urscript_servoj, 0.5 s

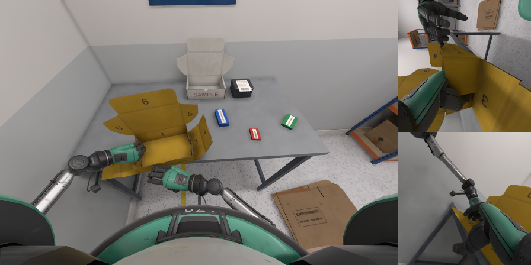R joints -8 19 -46 107 80 -29 -78, 237 152 882, 15 65 -74, 16 73 67, 75, tips 15 2 125, 21 92 126, 4 92 125, -13 92 122, -30 95 107. L joints -28 39 8 112 90 -43 -128, 391 274 882, 77 -3 -64, 3 100 0, 0, tips 16 -43 123, 17 -55 126, 4 -52 126, -13 -49 122, -27 -48 109. Torso joints 368. Base. Head 0 52. Camera 85 1 1418, 60 0 -80, 0 -100 0
servoj([-0.1464, 0.3355, -0.8096, 1.8638, 1.3966, -0.5085, -1.3620]) # right
rq_move(56) # right
set_thumb([0.015, 0.002, 0.125]) # right
set_index([0.021, 0.092, 0.126]) # right
set_middle([0.004, 0.092, 0.125]) # right
set_ring([-0.013, 0.092, 0.122]) # right
set_little([-0.030, 0.095, 0.107]) # right
servoj([-0.4866, 0.6885, 0.1375, 1.9560, 1.5669, -0.7479, -2.2328]) # left
rq_move(255) # left
set_thumb([0.016, -0.043, 0.123]) # left
set_index([0.017, -0.055, 0.126]) # left
set_middle([0.004, -0.052, 0.126]) # left
set_ring([-0.013, -0.049, 0.122]) # left
set_little([-0.027, -0.048, 0.109]) # left
set_torso([0.368])
set_base([0.000, 0.000, 0.0000])
set_head([-0.0006, 0.8990])

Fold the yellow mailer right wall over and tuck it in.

servoj([-0.1725, 0.5793, -0.5634, 1.9401, 1.8223, -0.7769, -1.5771]) # right
rq_move(57) # right
set_ring([-0.013, 0.093, 0.122]) # right
set_little([-0.028, 0.094, 0.107]) # right
servoj([-0.4859, 0.6664, 0.1401, 1.9418, 1.5914, -0.7423, -2.2992]) # left
set_thumb([0.013, -0.048, 0.120]) # left
set_index([0.020, -0.046, 0.123]) # left
set_middle([0.005, -0.048, 0.124]) # left
set_ring([-0.013, -0.047, 0.121]) # left
set_base([0.000, 0.000, -0.0001])
set_head([-0.0024, 0.8988])
